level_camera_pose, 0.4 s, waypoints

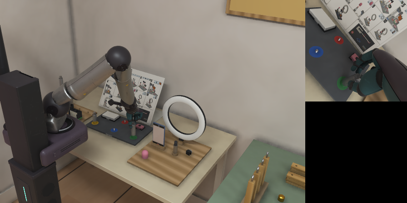R -94 942 1486, -1 100 -1, 22 1 98, 23, tips 16 28 125, 24 65 125, 7 65 125, -10 40 65, -21 39 59. Base. Camera 1781, 1 47 88, 100 -2 0
R476736621499600499522501598023t500500500i500500500m500500500r500500500l500500500 B500500500

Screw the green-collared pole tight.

R478735620500600500479500598017t500502499i499496500m500497500
